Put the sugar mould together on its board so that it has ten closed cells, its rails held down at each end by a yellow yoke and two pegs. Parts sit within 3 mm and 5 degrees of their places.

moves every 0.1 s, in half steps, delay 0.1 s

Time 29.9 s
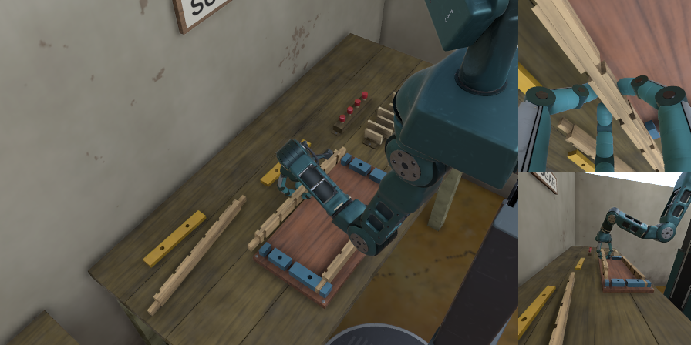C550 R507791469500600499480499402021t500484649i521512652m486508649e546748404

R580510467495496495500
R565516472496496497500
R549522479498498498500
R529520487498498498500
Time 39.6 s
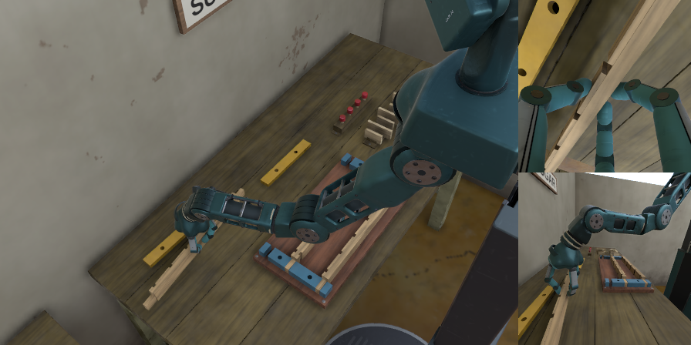C550 R433800437499600500583501444020t500476653i513508649m487508649e511735406

R516434501500510500500
R535444507500520500500
R555466511500530500500
R565484513500536500500
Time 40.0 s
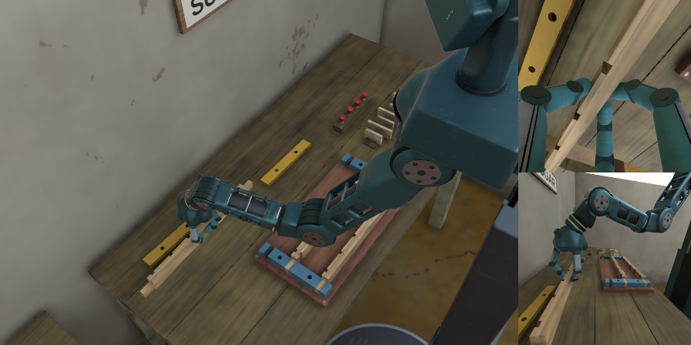C550 R439789438499600501577501436020t500475653i513508649m487508649e514737406

R567492513500538500500
R567498513500536500500
R565498513502536500500
R565500513502536498500
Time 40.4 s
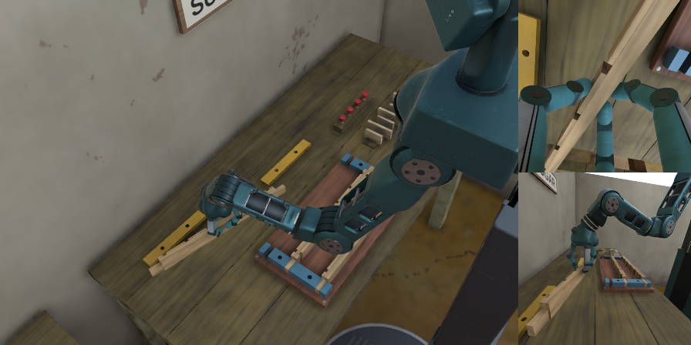C550 R453788441499600501557501418020t500475653i513508649m487508649e523742403

R565500513500536498500
R567500513500536500500
R567500513500538500500
R565500513502536498500
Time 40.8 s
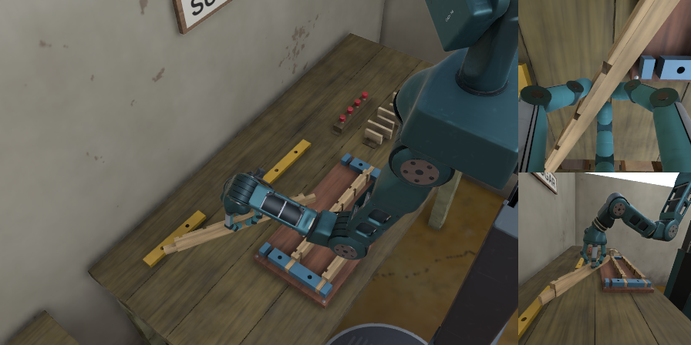C550 R467788444499600502532502405020t500475653i513508649m487507649e532745401

R565498513502536498500
R565498511500536500500
R565500513500536500500
R565500513500536498500
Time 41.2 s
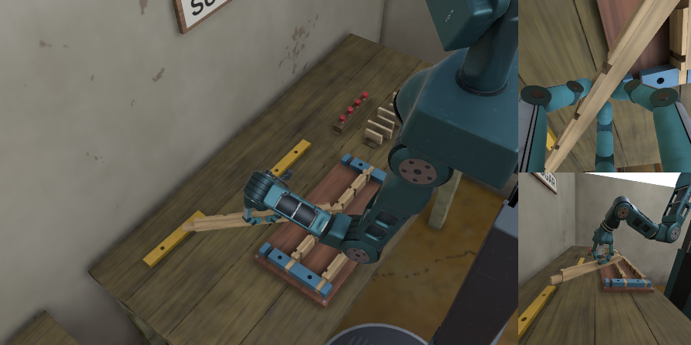C550 R481788447499600502505502400020t500475653i513508649m487507649e539748400

R565498513500536498500
R565498513502536498500
R565500513502536498500
R567500513500536498500
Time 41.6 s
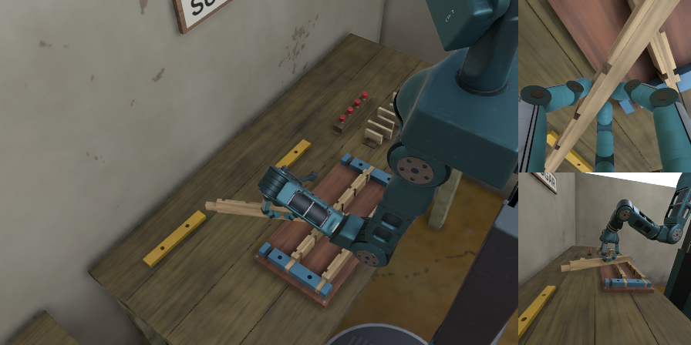C550 R495788450500600504479504402020t500475653i513508649m487507649e545749398

R565500513500536498500
R565498513500536498500
R565498513500536498500
R565500513500538498500
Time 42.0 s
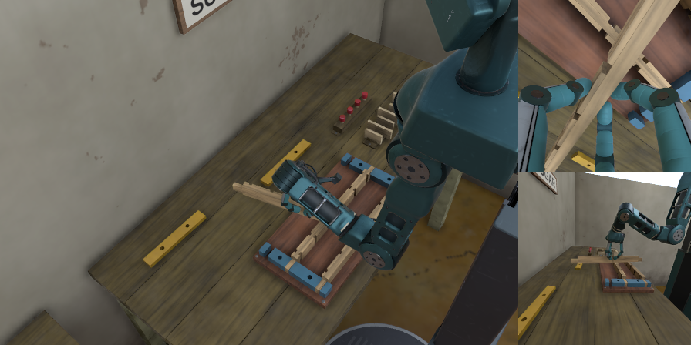C550 R509788453502600503453504412020t500475653i513508649m487507649e549749396

R565500511500536498500
R565498513502536498500
R565500513502536498500
R565502513500536498500
